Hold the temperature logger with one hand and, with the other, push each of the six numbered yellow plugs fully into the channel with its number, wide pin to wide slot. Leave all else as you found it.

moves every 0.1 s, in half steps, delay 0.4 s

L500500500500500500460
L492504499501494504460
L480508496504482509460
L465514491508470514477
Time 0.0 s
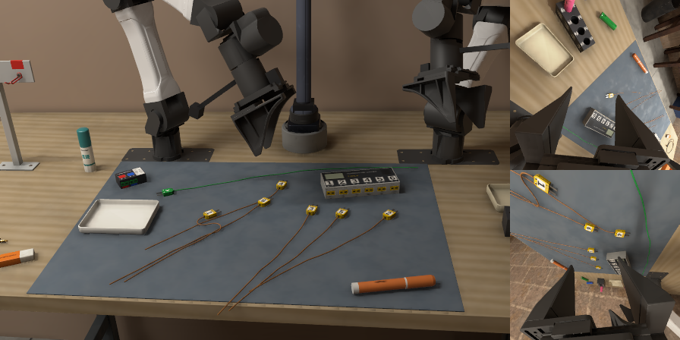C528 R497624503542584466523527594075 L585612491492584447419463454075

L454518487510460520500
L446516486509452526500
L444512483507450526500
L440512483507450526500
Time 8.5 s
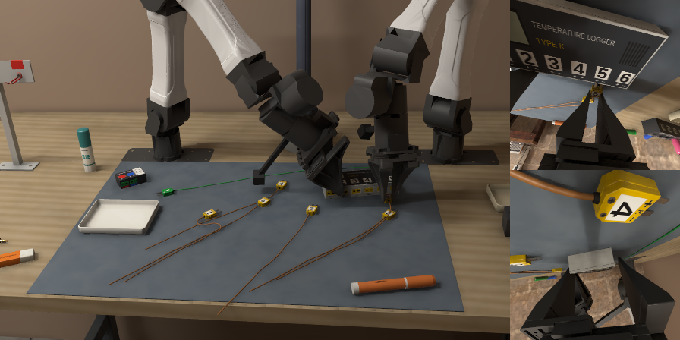C528 R532644505577564504494500600075 L551646488500592462600501504015

hold
hold
hold
R498500502502498498460
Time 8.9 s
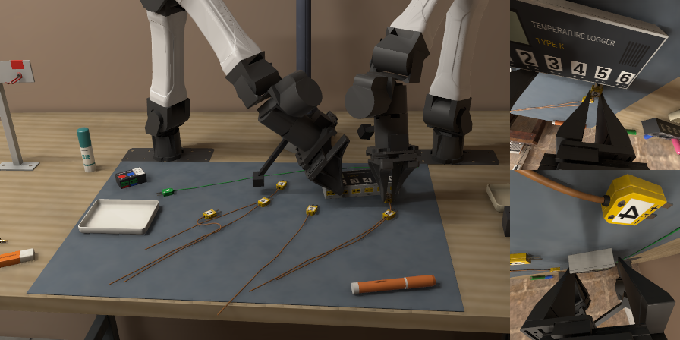C528 R531644505577564506492501600075 L551646488500592462600501504015

R498500502502498498460
R500500502502498500460
R499500504502498500490
R500500502502498500490
R499500504502498500490
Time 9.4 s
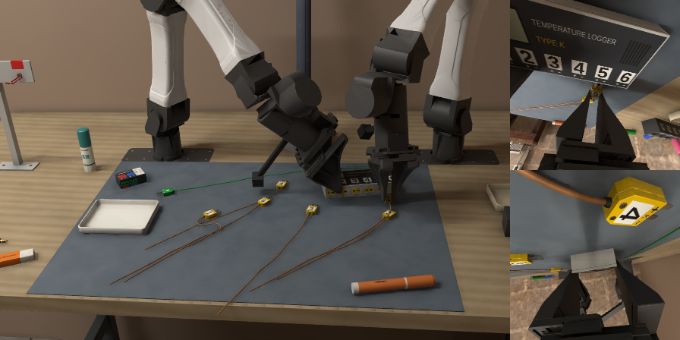C528 R531644505577564506492501600060 L551646488500592462600501504015

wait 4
L501502504498498498500
L502502511500496498500
L503502515501496496500
L507502516501496494500
hold
L507500507501498496500
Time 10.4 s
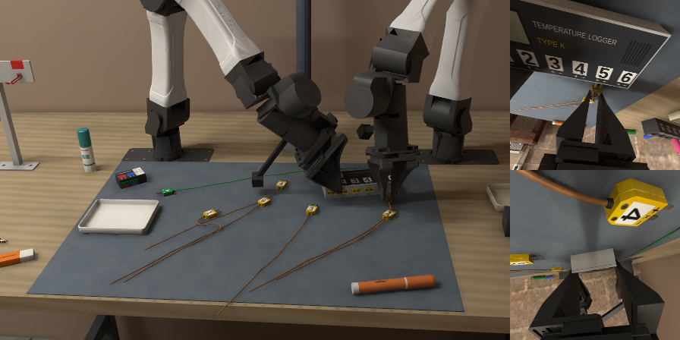C528 R531644505577564506492501600060 L551646488501592462600501505015

hold
hold
hold
R500500502 L504500501500502498500
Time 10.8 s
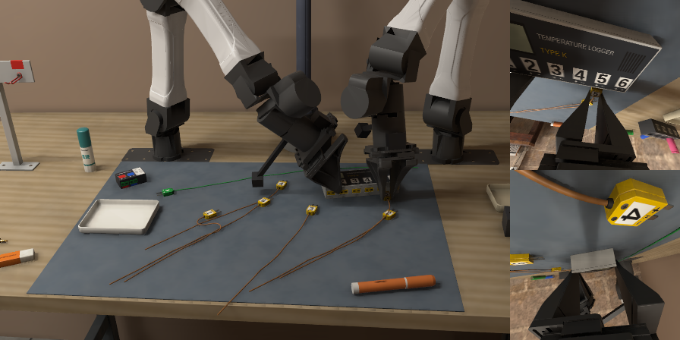C528 R531644505577564506492501600060 L551646490503593463600500507015

L504500501500504498500
L502500502500506498500
L502500502500506498500
R500500502500500500500 L499500504500506498500
L495500507500508498500
L492500509500508500500
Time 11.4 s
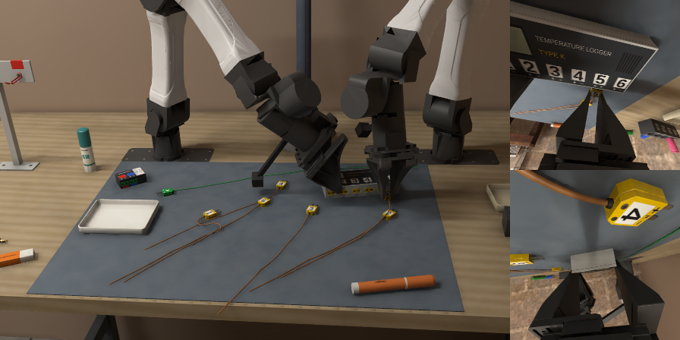C528 R531644505577564506492501600060 L551646490503593463600499505015

L492500511500508500500
R498500500 L497500516504506499500
R498500498 L500500522506506499500
R495504493498504502500 L504500523508506500500
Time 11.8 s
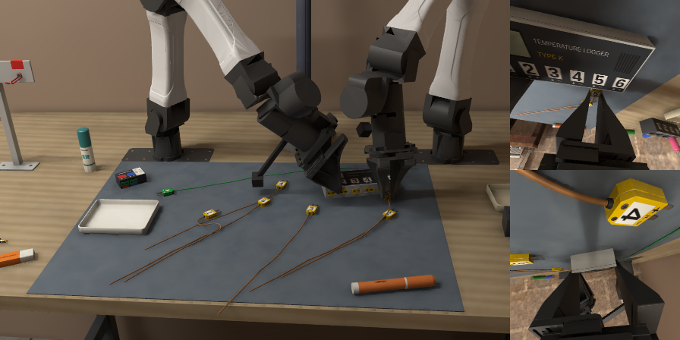C528 R531644505577564506492501600060 L551646491502593463600498502015

R492506488497506504500 L506500523
R489510482497510506500 L505500525
R486512477495512507500 L507498526510504500500
R486512477
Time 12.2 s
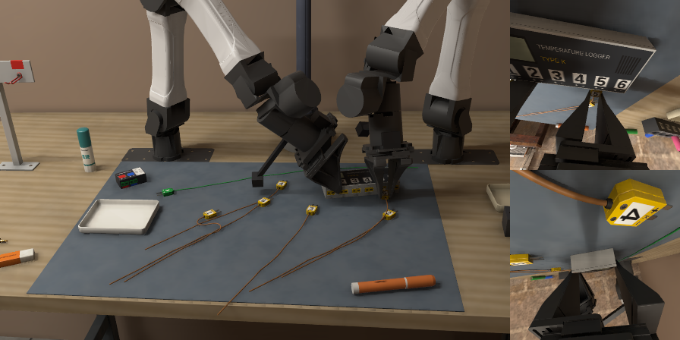C528 R531644505577564506492501600060 L550646492501593463600499500015

L507498526510504500500
hold
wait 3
R486514479 L507500526510506500500
hold
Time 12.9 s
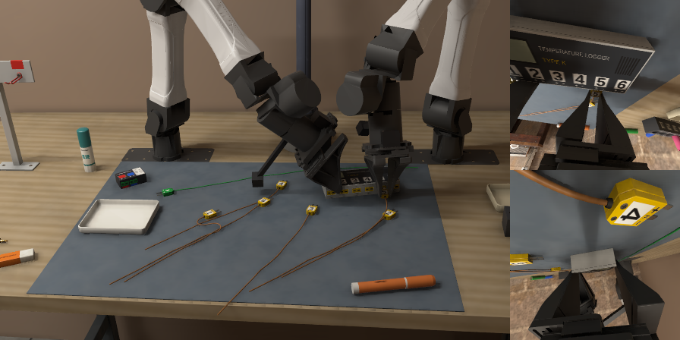C528 R531644505577564505492501600060 L550646492501593463600499499015

R484516479496512509500 L507500526
R479520482498512512500 L509502528510500500500
R474526485499512514500 L512504531512494500500
R472530489501512516500 L514506533512490500500
R467536490503514519500 L518508536514490499500
R464536473498520520500 L519512552521498496500
R459534449490528521500 L522516577532506492500
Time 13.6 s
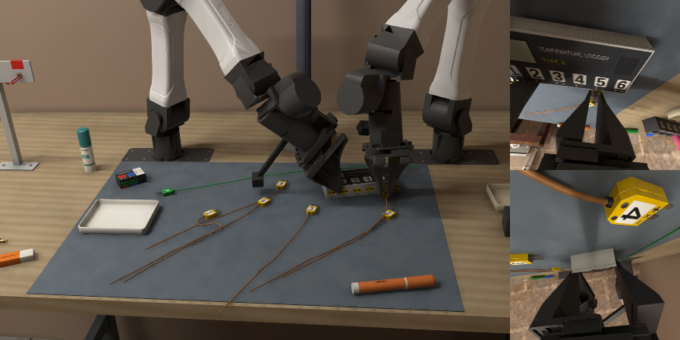C528 R531644505577564505492501600060 L550645492501593462600499500015

R448530411479542525500 L534518612545506488500
R435526368466558528500 L550520646562500485500
R419520326454576530500 L565518681579502480500
R405512293441590532500 L579514706592508475500
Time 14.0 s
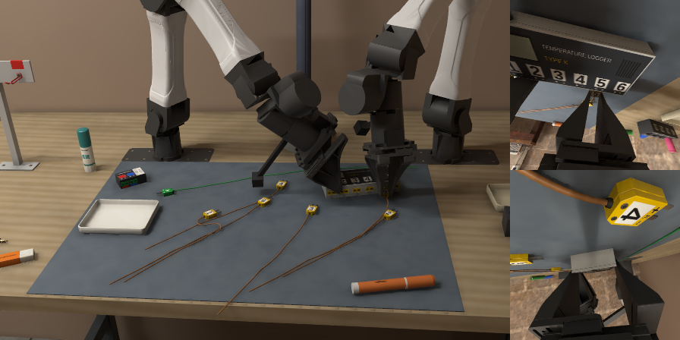C528 R531645504577564505493501600060 L551646493502593463600500506015

R402510286439592531500 L581514709594516475500
L581514707592522475500
R404508288 L582516703590522474500
L582516701593518473500
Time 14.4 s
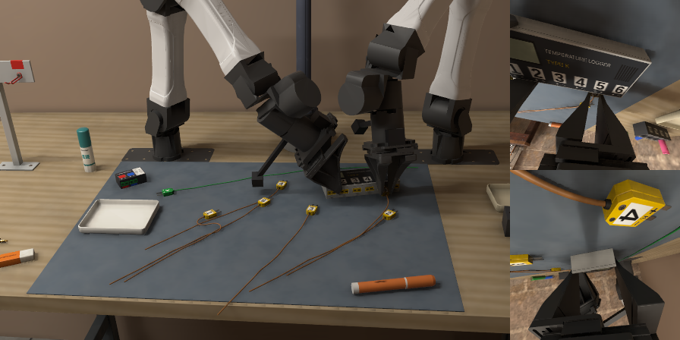C528 R530645503576565503494501600060 L551646496503594465600501510015

L582514703597512472500
R408508295441586530500 L577514694595508473500
R433508337453568524500 L560514654575510480500
R461506383466546516500 L539516605552512485500
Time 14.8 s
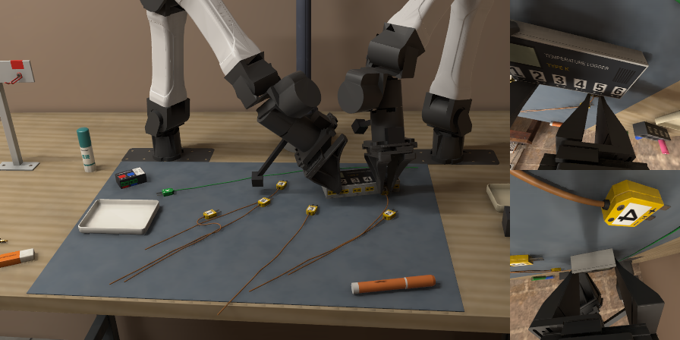C528 R530645503576565503495501600060 L551646496502593464600501508015

R477504426478528510500 L525512564532510490500
R489502461487514506500 L511506530517508495500
R490502468489512504500 L509506526515508495500
L509506528515508495500
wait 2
R492504480493508505500 L506502513509504498500
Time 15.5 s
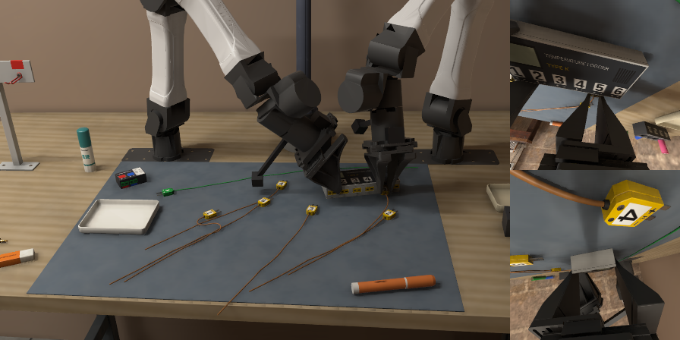C528 R531644505577564505493501600060 L551646495502592462600501509015

R493504495497504504500 L502498498500502498500
R495504507504498503500 L496494487494500501500
R495504515506496501500 L492492478489498502500
R495502507502498500500 L494496489494500501500
R495498495500502502500 L498500502500502500500
R497498495 L499500504502502500500
hold
hold
R496498497498502500515 L500500502500500500510
L500500502500500500507
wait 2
R496498497
hold
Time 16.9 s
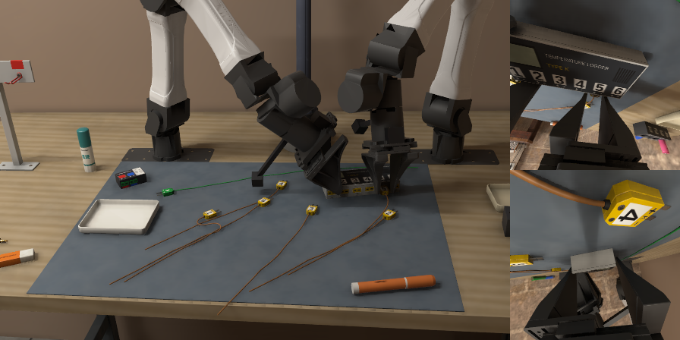C528 R531644505577564505493500600075 L551646495502592461600501509022

R494494497500502500500 L500496502
R489472496502502500500 L501474496500502500500
R480448496509506498500 L500450488500508500500
R478434488523516488500 L497444475500524502500
R477434479539526477500 L496458467500540502500
R476446475548530472500 L498476465500552502500
R476454475552532471500 L496486465500556502500
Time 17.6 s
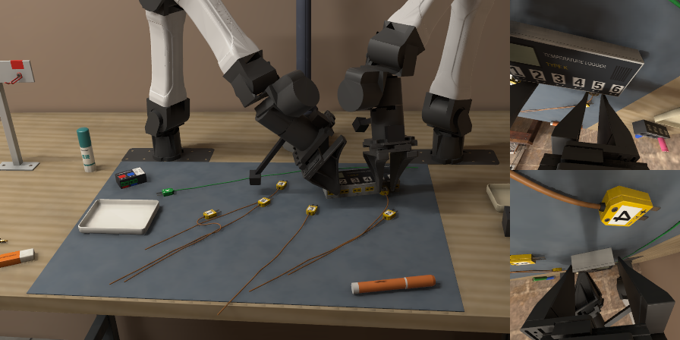C528 R529642505576564506494497600075 L551642494503593462600500507022

R477464479552532473500 L495492464499554504500
R475470481554532474500 L493496464501556504500
R473474481554532474500 L493504464502554502500
R472478478554534474500 L494508466502552502500
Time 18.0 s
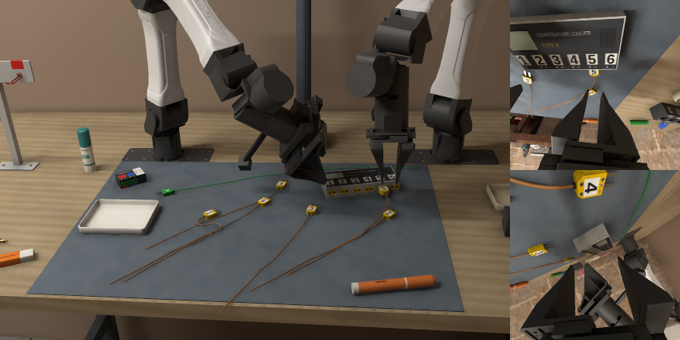C528 R524632500587549507511467594075 L552638489492593464597499475022

R473482479553532476500 L495512471500544502500
R473486481553532476500 L495514475500536502500
R473490481555532476500 L494520480499522504500
R471490482557532476500 L492524486499512504500
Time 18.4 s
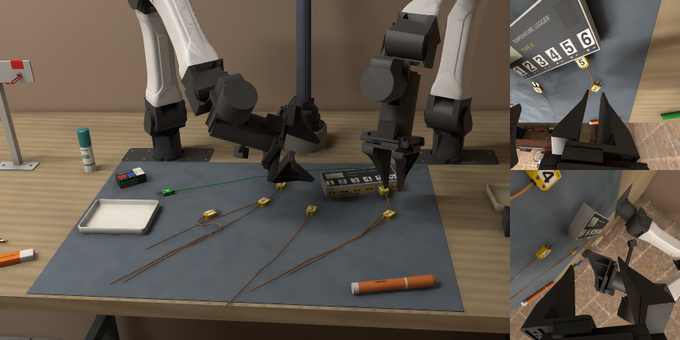C528 R519626495595531500522433571075 L552639483479594472581500442022

R471490480555530476500 L495520493
R470488478556532474500
R470492476555534476500
R470494476553534477500
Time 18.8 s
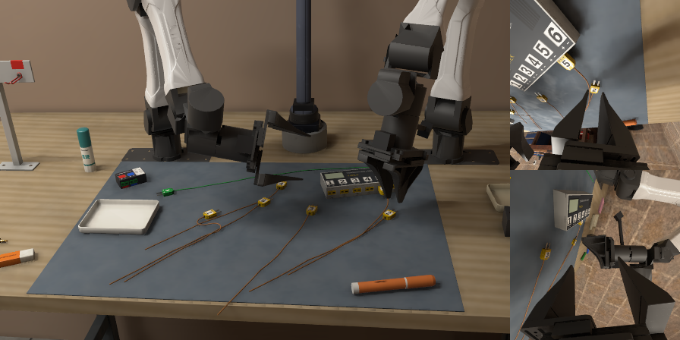C528 R514623491597518486521409537075 L551642480474593475570500429022

R473496479545530480500
R475498481538526483500
R481498484529520487500
R484500487522516492500
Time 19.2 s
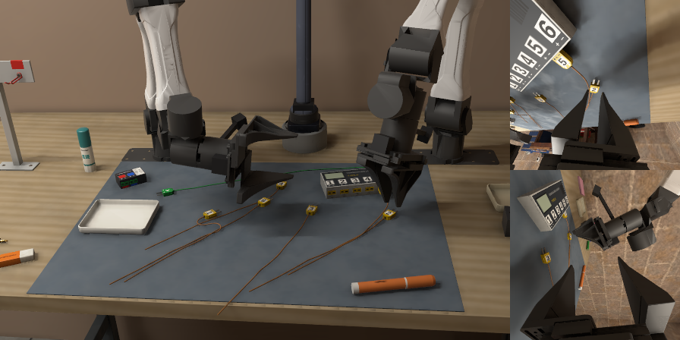C528 R509620486595509470509400497075 L551643480474593474570500429022

hold
hold
hold
L503524505502502500508
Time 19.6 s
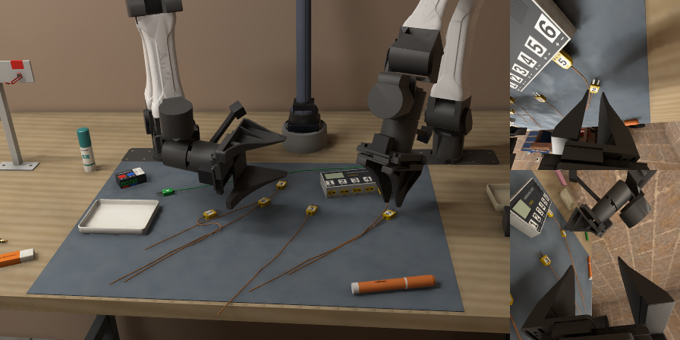C528 R506619483591508460498403476075 L551643480474593474570500429022

L503538505502502502500
L503536505
L502526502
hold
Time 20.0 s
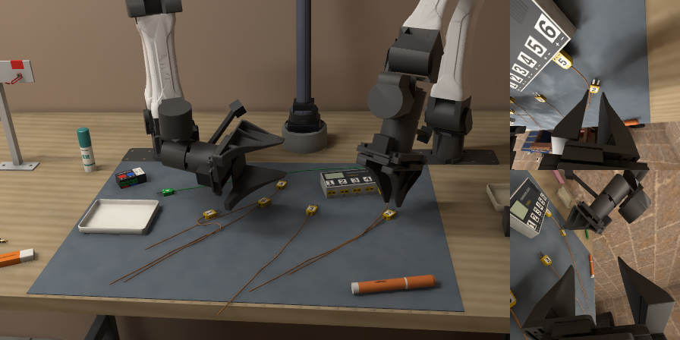C528 R505619483591508459497403475075 L551644479473593474570500429026

L500514502
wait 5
L498512502
L496512499
L496510499
L494510499504500503500
hold
L494510499502502502500
hold
hold
hold
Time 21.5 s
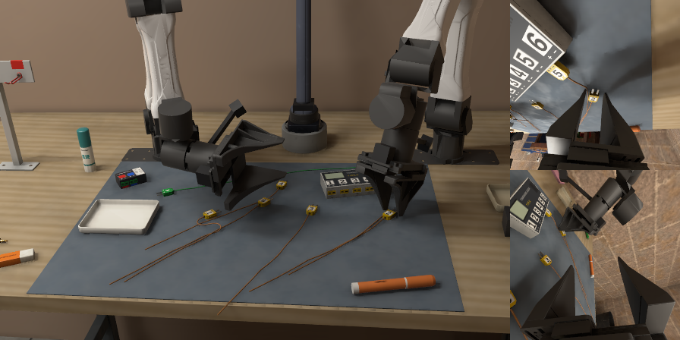C528 R505619483591508459497403475075 L551648480473593475570501428030

L494510499502502502470
hold
L497510495500500500500
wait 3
R511500494500502498460 L497482493500498500500
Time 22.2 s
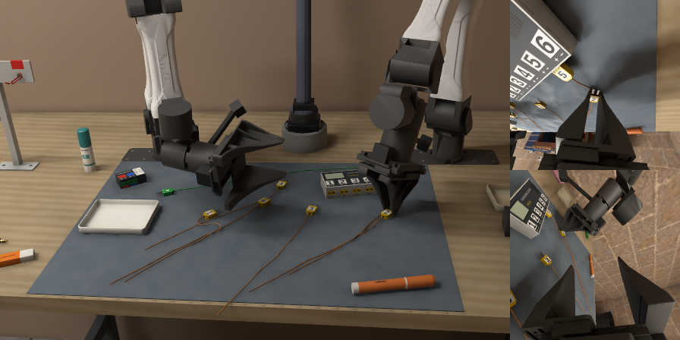C528 R505619483591508459497403475075 L550648481471593476569503428015

R526498493500502498460 L493456495503496505500
R530496491500502500460 L480440498512488521500
R528494491498500500479 L465436500521480539500
L455442502528474548500
R509498494 L453448503531472551500
L452456505531472551500
